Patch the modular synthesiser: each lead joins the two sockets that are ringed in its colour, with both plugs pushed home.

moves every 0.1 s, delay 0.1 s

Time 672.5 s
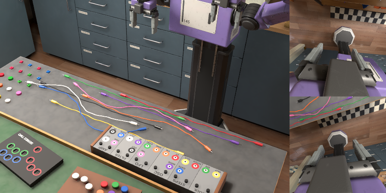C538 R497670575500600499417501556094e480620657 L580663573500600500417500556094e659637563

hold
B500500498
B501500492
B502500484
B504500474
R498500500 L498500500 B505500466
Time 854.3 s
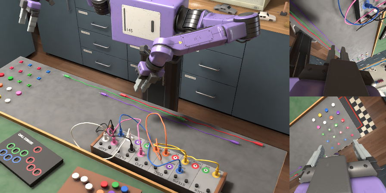C538 R358685610465590474440500580094e395657700 L490707520459590515414467461020e590648534

L461515543522485506500
L461519542522485506500
L462523540522485506500
L463527538522485506500
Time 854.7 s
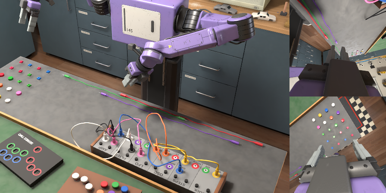C538 R358685610465590474440500580094e395657700 L478711534450582528424474441020e584648530

L466533535522485506500
L469538530522485507500e487522488
L475541523522484507500e492530489
L480541516521485506500e497537490
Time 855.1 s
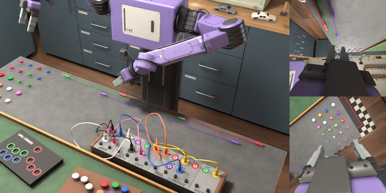C538 R358685610465590474440500580094e395657700 L467720546440571537436486424020e576653525

L487536509517488505500e501533494
L491530504512491503500e502526497
L495520500e504514500
L497511499e504502501
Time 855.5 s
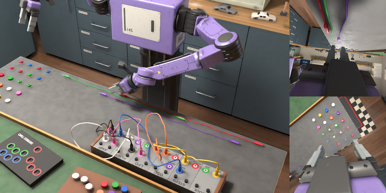C538 R358685610465590474440500580094e395657700 L462732551431559541448499415020e574665522

Le504496502
hold
hold
hold
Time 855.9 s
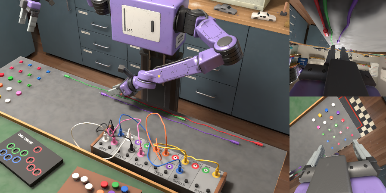C538 R358685610465590474440500580094e395657700 L461734551429558541450500413020e574668522

L486507506500499501500
L473512513501498501500
L468516517
L472518513
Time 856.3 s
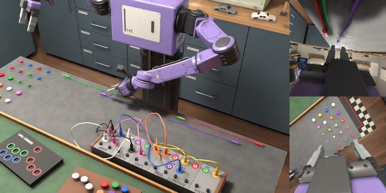C538 R359685610465590474440500580094e395657700 L458735553429557540451500413020e570668521

L482518508
L490517503
L496512500
hold
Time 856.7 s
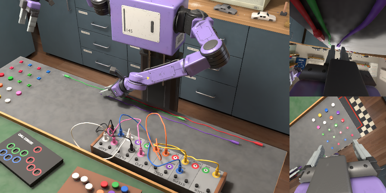C538 R358685610465590474440500580094e395657700 L451740557428557540451501413020e561670519

L499504498
L499503498499500500480
hold
L499503499500500500500
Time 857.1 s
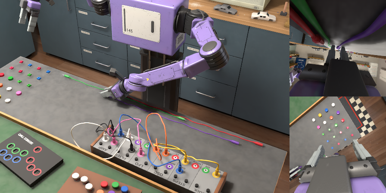C538 R358685610465590474440500580094e395657700 L451741557428557540452500412010e561671519

hold
hold
hold
L499493499494505498500
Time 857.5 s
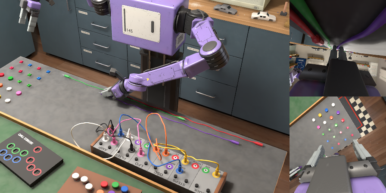C538 R358685610465590474440500580094e395657700 L451741557428557540452500412010e561671519

L499483497487510496500
L499468491481514495500
L499459484479515494500
L500454474479515494500e500441515
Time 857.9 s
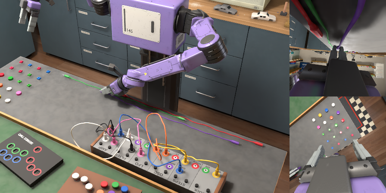C538 R358685610465590474440500580094e395657700 L451737556433563539445492417010e558662519

L500453463479515494500
L501457453480515493500
L503461446479515493500
L509464445479516494500
